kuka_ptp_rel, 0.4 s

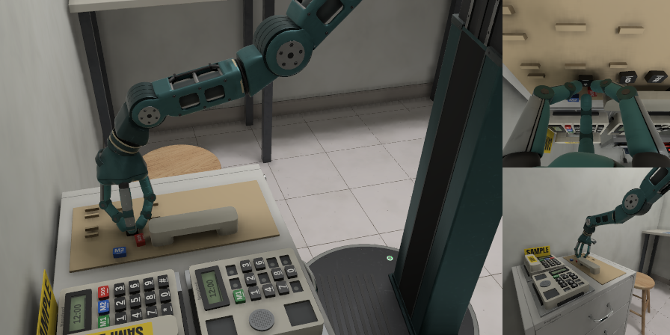R joints -13 38 42 -5 -46 -140, 607 167 33, -7 33 -94, -94 29 17, 15, tips 0 -17 152, 15 8 153, -12 7 150. Torso joints 676. Base. Camera 411 914 696, -4 -81 -58, -100 5 0

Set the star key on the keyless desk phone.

PTP_REL {A1 0.00, A2 -0.04, A3 -0.41, A4 -0.04, A5 0.48, A6 0.06}
GRIP(0.0)
SET_torso({t1 20.2})
